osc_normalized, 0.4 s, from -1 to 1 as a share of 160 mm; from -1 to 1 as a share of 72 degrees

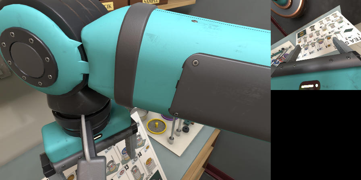R 458 352 1139, 0 0 -100, 0 100 0, 110. Base. Camera 292 376 1407, 71 -43 -56, -54 -84 -3

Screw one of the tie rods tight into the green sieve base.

[0.011, -0.009, -0.001, 0.000, 0.002, 0.000, -1.00, 0.208, -0.193, 0.000]
